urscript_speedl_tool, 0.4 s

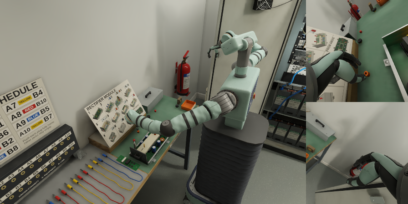R 462 624 1519, 0 100 0, -74 0 68, 39, tips 13 14 105, 20 64 106, 5 65 105. L -143 943 1052, 1 100 0, -4 0 -100, 28, tips 13 -19 104, 20 -60 106, 5 -60 105. Base. Camera 995, -2 57 82, 100 4 0

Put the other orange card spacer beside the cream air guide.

speedl(in_tool([0.000, 0.000, 0.000, 0.00, 0.00, 0.00]), a=5) # right
rq_move(133) # right
set_thumb([0.000, 0.000, 0.000]) # right
set_index([0.000, 0.000, 0.000]) # right
set_middle([0.000, 0.000, 0.000]) # right
speedl(in_tool([-0.003, 0.001, 0.026, 0.00, -0.01, 0.00]), a=5) # left
rq_move(167) # left
set_thumb([0.000, 0.000, 0.000]) # left
set_index([0.000, 0.000, 0.000]) # left
set_middle([0.000, 0.000, 0.000]) # left
set_base([0.000, 0.000, 0.000])
